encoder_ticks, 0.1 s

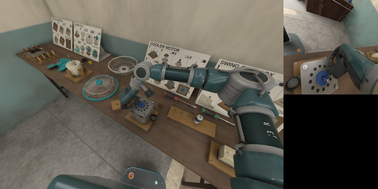R joints 91 16 -95 98 111 -63 -44, 403 131 115, 4 -13 -99, -50 86 -13, 0, tips 17 37 105, 19 56 108, 7 45 62, -10 42 56, -22 42 51. Torso joints 646. Base. Camera 130 14 564, 63 13 -76, 20 -98 0
3085,2228,962,3162,3313,1330,1553,0,17,37,105,19,56,108,7,45,62,-10,42,56,-22,42,51,646,0,0,2048

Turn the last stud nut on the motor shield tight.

3162,2266,880,3272,3179,1493,1889,0,20,49,99,21,44,100,7,44,63,-10,41,57,-21,41,51,646,0,0,2048
